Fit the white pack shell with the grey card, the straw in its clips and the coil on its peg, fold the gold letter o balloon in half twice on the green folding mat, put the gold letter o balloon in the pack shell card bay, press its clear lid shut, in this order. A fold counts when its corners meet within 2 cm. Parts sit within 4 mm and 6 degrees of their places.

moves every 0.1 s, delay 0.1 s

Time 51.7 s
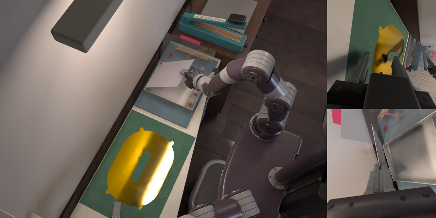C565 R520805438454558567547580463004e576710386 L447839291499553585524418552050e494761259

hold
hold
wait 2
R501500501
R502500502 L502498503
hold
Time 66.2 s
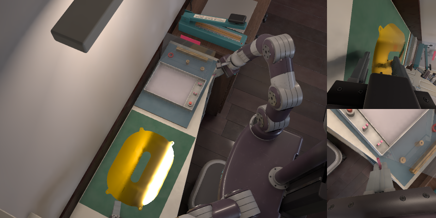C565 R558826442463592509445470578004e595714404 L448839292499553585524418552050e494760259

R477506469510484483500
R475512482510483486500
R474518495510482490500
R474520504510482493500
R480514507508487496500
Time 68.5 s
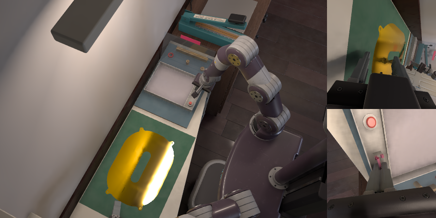C565 R540842436483596523413474542005e568721408 L448839292499553585524418552050e494760259

R500508501499500500500e499509502
R500505501e498506501
R500502500e499503500
Re501503499 Le499501500
hold
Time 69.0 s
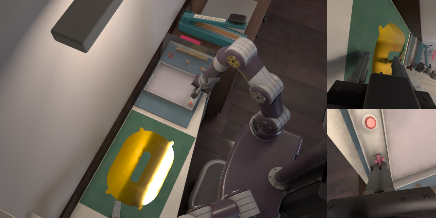C565 R540845436483596522413475542004e568724408 L448839292499553585524418552050e494760259

hold
hold
R501501500500500500511
hold
hold
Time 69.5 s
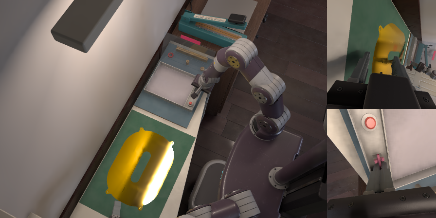C565 R540845436483596522413475542015e568724408 L448839292499553585524418552050e494760259

R501500501
R501499500
R502496500
R503491499
R505485498
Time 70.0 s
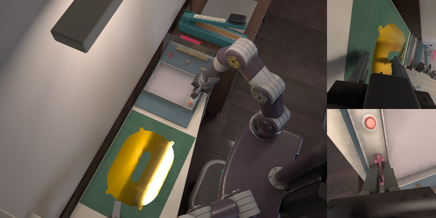C565 R540843436483596522413475542015e568722407 L448839292499553585524418552050e494760259

R506482498
R505485499
R503491499
R502496499
hold
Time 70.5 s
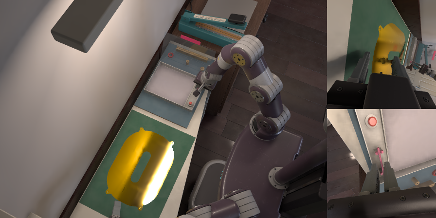C565 R542837435483596522413474542015e571716405 L448839292499553585524418552050e494760259

hold
hold
R508498498498503501527
R516496494495507502500
R526494489492512504500
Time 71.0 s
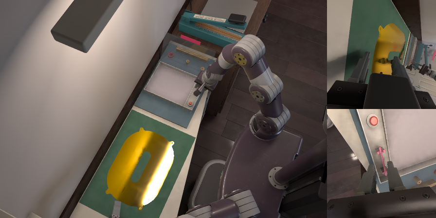C565 R545836434483597520416475547042e574715405 L448839292499553585524418552050e494760259

R535494486490517505500
R538494491488519507500e539500487 Le500501499
R536493501488519509500
R532494516489520510500
R525494530490519512500
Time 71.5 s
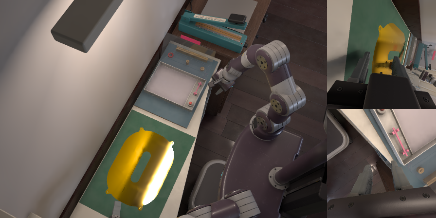C565 R563832434472596508441477578042e594715400 L448839292499553585524418552050e494760259

R521495542492518514500
R520495550493519515500
R517495552493518515500
R512496550494517514500
R503497545495515512500
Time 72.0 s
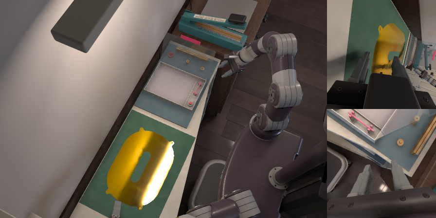C565 R572829460449586507477479595042e605723416 L448839292499553585524418552050e494760259

R494499538495512510500
R482501530496509508500
R472503524497507505500
R464504519497504503500
R458505516497503503500
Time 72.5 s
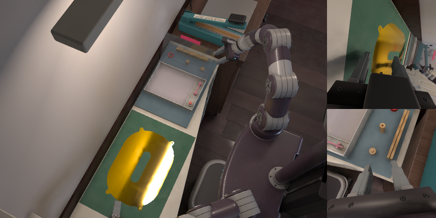C565 R560830476440579507494486599042e601732427 L448839292499553585524418552050e494760259

R457505514497502503500
R456505514497502503500
R456506514497502502500
R457506514497502502500
R456506514497502503500
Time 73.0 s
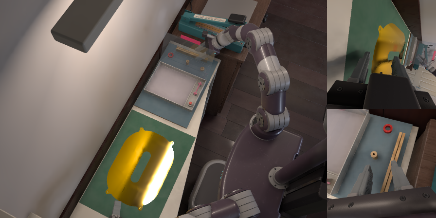C565 R536834483437577503498494600042e589741434 L448839292499553585524418552050e494760259

R456505514497502503500
R457505513498502503500
R460505512498502502500
R469503509498502502500
R480502506
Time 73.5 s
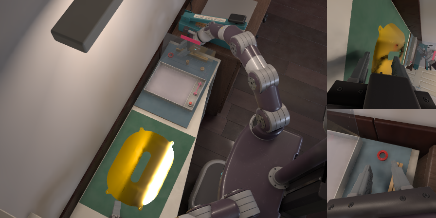C565 R515837489434575500501500600042e578754438 L448839292499553585524418552050e494760259

R490500503
hold
hold
hold
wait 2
R500499499
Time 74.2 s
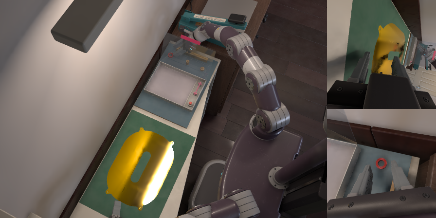C565 R512838490434575501501500600042e576755438 L448839292499553585524418552050e494760259

hold
R500498499
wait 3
R499501499
R497504499
R494507500
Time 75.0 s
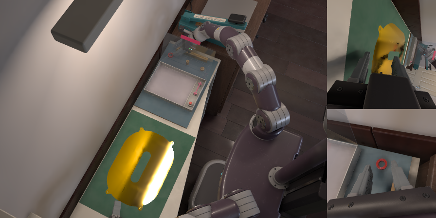C565 R511838490434575501501500600042e576756438 L448839292499553585524418552050e494760259

R491509500500500501500
R491510499
R492509499
R493507500
R494506500
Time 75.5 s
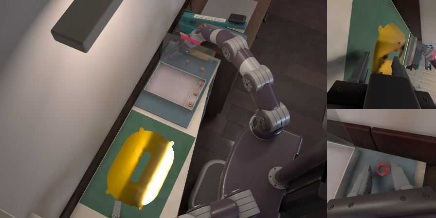C565 R506843490433574501501500600042e573762439 L448839292499553585524418552050e494760259

R496504500
R499502500
R500500500
hold
hold
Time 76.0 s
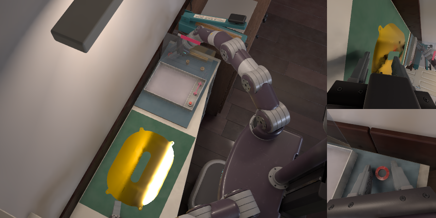C565 R504845490433574501501500600042e572764439 L448839292499553585524418552050e494760259

R501500500500500500481
hold
hold
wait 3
R502497499499500500490
R506494499
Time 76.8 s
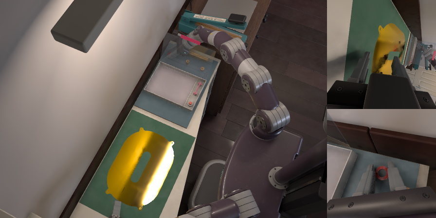C565 R505845490433574501501500600029e572764439 L448839292499553585524418552050e494760259

R512486499
R518479498
R523476497500500500500
R528475496
R534479491500501501500
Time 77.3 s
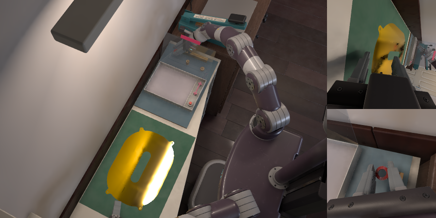C565 R515835489433574502502500600029e578751437 L448839292499553585524418552050e494760259

R541485485500502503500
R547489479501502504500
R551493476501502504500
R552495474501502503500
R552495474501502504500
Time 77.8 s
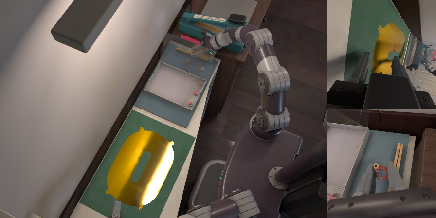C565 R541829479428569508508497600029e594737430 L448839292499553585524418552050e494760259

R550495474500502504500
R548495472500502503500
R539496469500501502500
R526497465499500500500
R511497461497499498500
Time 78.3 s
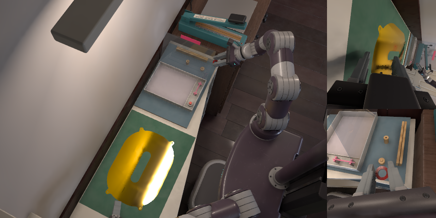C565 R564827463425566511512496599029e608730421 L448839292499553585524418552050e494760259

R497497455496497496500
R486498451495496494500
R478498448494495493500e481481478 Le500500500
R475498446494495493500
R474498447494495493500
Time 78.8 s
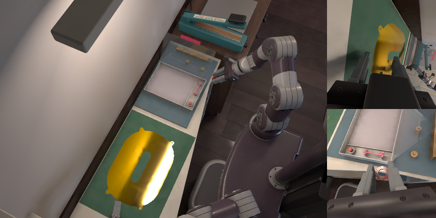C565 R556826437433574501506504600029e601720408 L448839292499553585524418552050e494760259

R472500451495495494500
R470505460498495497500
R468511471501495501500
R466516483504496504500
R471516492505497505500
